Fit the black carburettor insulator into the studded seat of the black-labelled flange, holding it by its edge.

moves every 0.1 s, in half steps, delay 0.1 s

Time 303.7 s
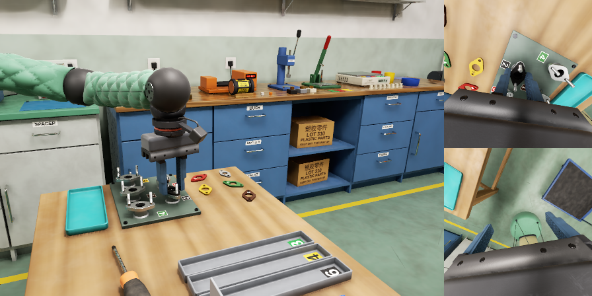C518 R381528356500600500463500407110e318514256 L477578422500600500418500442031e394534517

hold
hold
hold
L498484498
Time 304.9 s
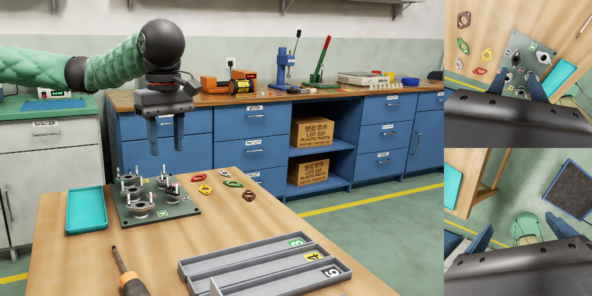C518 R381528356500600500463500407110e318514256 L474554422500600500418500442045e395526518

L490480500
hold
hold
L498496498
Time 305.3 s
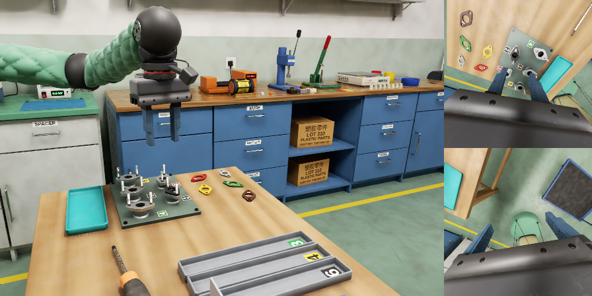C518 R381528356500600500463500407110e318514256 L473551422500600500418500442045e396523519

hold
hold
hold
hold
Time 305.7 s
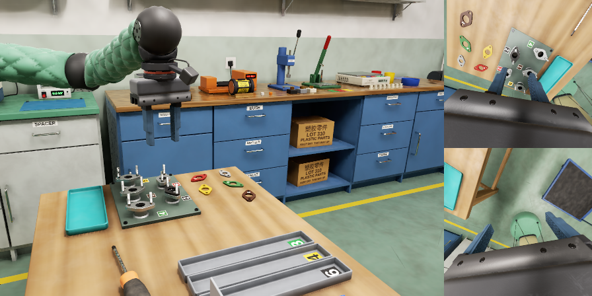C518 R381528356500600500463500407110e318514256 L473550422500600500418500442045e396523519

hold
hold
hold
hold
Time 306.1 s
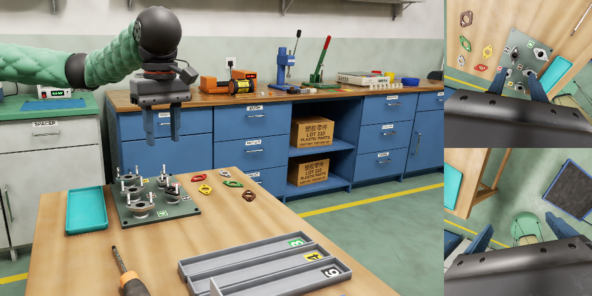C518 R381528356500600500463500407110e318514256 L473550422500600500418500442045e396523519

done
